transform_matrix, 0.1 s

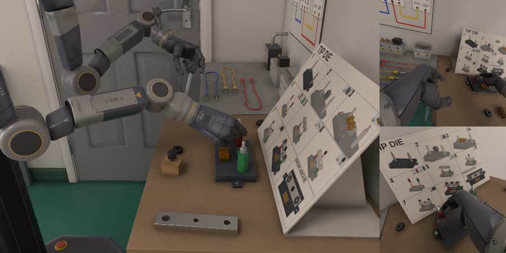R 581 54 60, 56 53 -64, 71 -71 2, 8, tips 16 31 124, 16 62 125, 7 45 63, -10 43 56, -22 42 51. L 448 289 154, 19 -72 -67, -97 -26 0, 31, tips 15 -15 124, 15 -78 125, 6 -44 74, -10 -40 66, -21 -39 60. Base. Camera 511 -722 468, -7 89 -45, 100 6 -3
right matrix: 0.437 0.705 0.559 0.581 0.462 -0.709 0.534 0.054 0.772 0.025 -0.635 0.060; gripper: 0.008; thumb: 0.016 0.031 0.124; index: 0.016 0.062 0.125; middle: 0.007 0.045 0.063; ring: -0.010 0.043 0.056; little: -0.022 0.042 0.051
left matrix: 0.169 -0.967 0.192 0.448 -0.647 -0.256 -0.718 0.289 0.743 -0.003 -0.669 0.154; gripper: 0.031; thumb: 0.015 -0.015 0.124; index: 0.015 -0.078 0.125; middle: 0.006 -0.044 0.074; ring: -0.010 -0.040 0.066; little: -0.021 -0.039 0.060
base: 0.000 0.000 0.000

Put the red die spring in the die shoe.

right matrix: 0.442 0.699 0.562 0.582 0.459 -0.715 0.528 0.053 0.771 0.025 -0.636 0.079; gripper: 0.010; thumb: 0.016 0.029 0.124; index: 0.016 0.064 0.125; ring: -0.011 0.043 0.056
left index: 0.015 -0.079 0.125; ring: -0.010 -0.040 0.065; little: -0.021 -0.040 0.060
